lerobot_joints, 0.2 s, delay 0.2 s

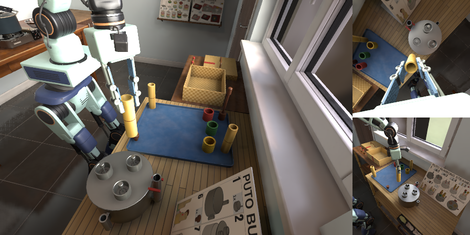R joints 5 23 -38 101 18 55 -15, 439 -291 303, 9 -6 -99, -57 -82 -1, 35. Torso joints 405. Base. Camera 634 -643 586, -12 75 -66, 98 20 6
{"j1.pos": 5.3, "j2.pos": 23.3, "j3.pos": -38.3, "j4.pos": 100.8, "j5.pos": 18.5, "j6.pos": 55.5, "j7.pos": -15.3, "grip.pos": 25, "t1.pos": 404.8, "forward.pos": 0.0, "left.pos": 0.0, "turn_left.pos": 0.0}

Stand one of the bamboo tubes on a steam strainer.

{"j1.pos": 16.4, "j2.pos": 34.6, "j3.pos": -39.1, "j4.pos": 81.4, "j5.pos": 23.8, "j6.pos": 65.2, "j7.pos": -9.8, "grip.pos": 0, "t1.pos": 404.8, "forward.pos": 0.0, "left.pos": 0.0, "turn_left.pos": 0.0}
